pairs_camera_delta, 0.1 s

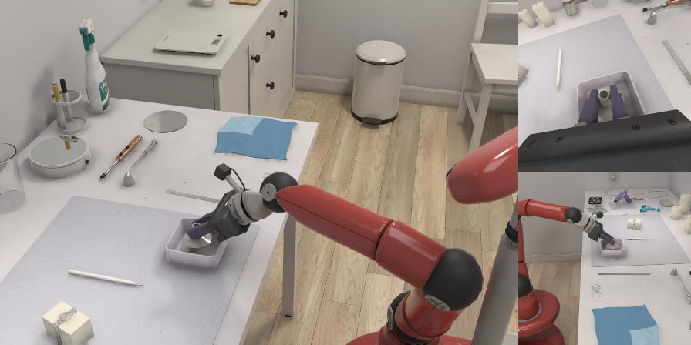R -131 117 1305, -76 36 54, 30 -55 78, 20. Camera 909, -1 -82 -57

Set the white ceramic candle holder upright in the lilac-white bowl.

position x=+0 y=+16 z=+13 rotation rx=+0.1 ry=+0.0 rz=+0.0 grip=-20
